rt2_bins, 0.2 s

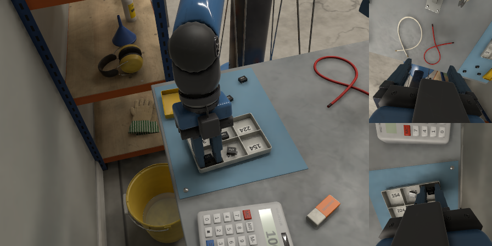R 625 -503 19, 24 -2 -97, -6 -100 0, 23. L 554 -98 197, 0 0 -100, 0 -100 0, 94. Camera 953 -629 528, -63 17 -76, 34 94 -8

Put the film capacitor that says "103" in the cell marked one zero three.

0 128 128 139 128 128 128 192 128 128 128 128 128 128 0
